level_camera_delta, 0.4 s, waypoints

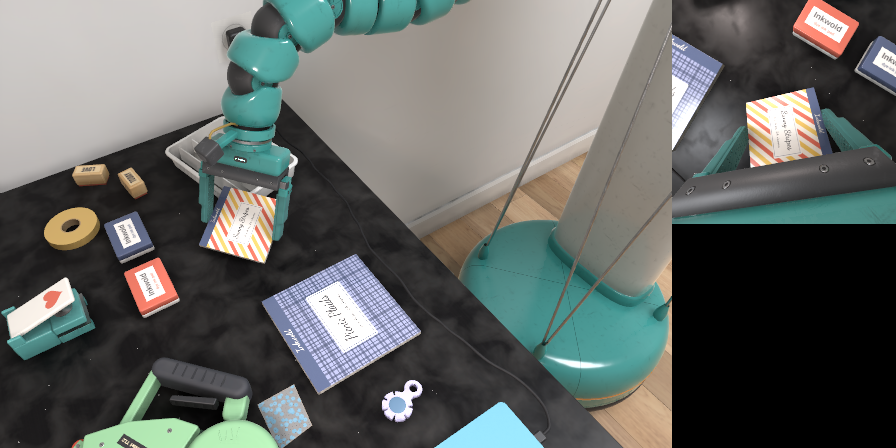R -156 550 511, -18 93 -33, -96 -9 27, 101. Camera 1333, -2 74 67, 100 3 0

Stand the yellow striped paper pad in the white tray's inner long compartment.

R497452510490527490487
